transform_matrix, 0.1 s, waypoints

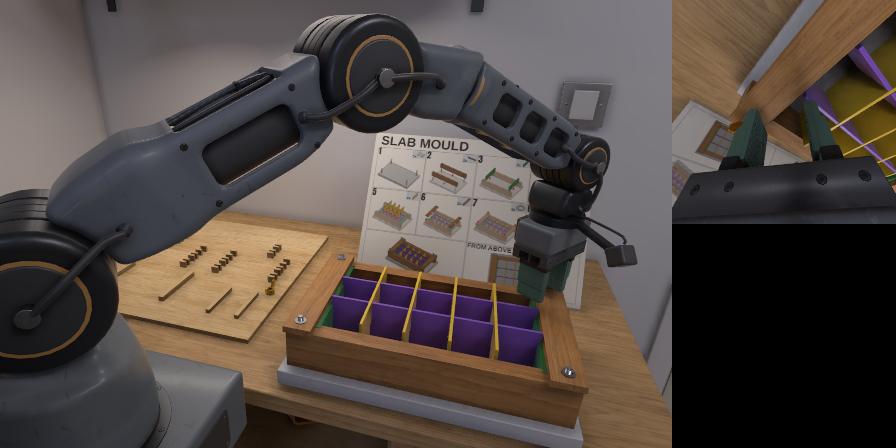R 467 -439 125, 1 0 -100, -78 62 -1, 42. Base. Camera -173 -315 463, 88 26 -39, 29 -96 1
matrix: -0.621 -0.783 0.006 0.467 -0.784 0.621 -0.002 -0.439 -0.002 -0.006 -1.000 0.125; gripper: 0.042
base: 0.000 0.000 0.000

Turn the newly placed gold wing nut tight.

matrix: -0.572 -0.820 -0.002 0.502 -0.820 0.572 0.001 -0.419 0.000 0.002 -1.000 0.125
